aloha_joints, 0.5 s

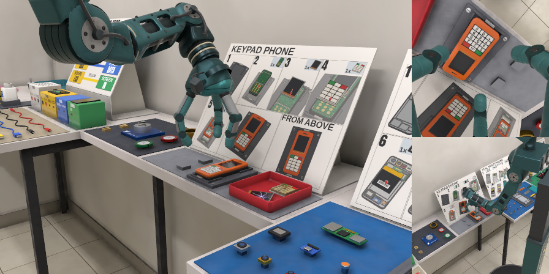R joints 4 13 88 -42 -104 -90, 438 -102 86, 0 -2 -100, 23 97 -2, 82, tips 0 -50 152, 43 25 153, -43 25 152. Torso joints 812. Base. Camera -263 -535 310, 81 52 -26, 53 -85 -2
[0.076, 0.233, 1.530, -0.733, -1.820, -1.577, 0.56, 0.000, -0.050, 0.152, 0.043, 0.025, 0.153, -0.043, 0.025, 0.152, 0.812, 0.000, 0.000, 0.000]

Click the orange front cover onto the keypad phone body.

[0.070, 0.152, 1.795, -0.734, -1.864, -1.815, 0.56, 0.000, -0.050, 0.152, 0.043, 0.025, 0.153, -0.043, 0.025, 0.152, 0.812, 0.000, 0.000, 0.000]
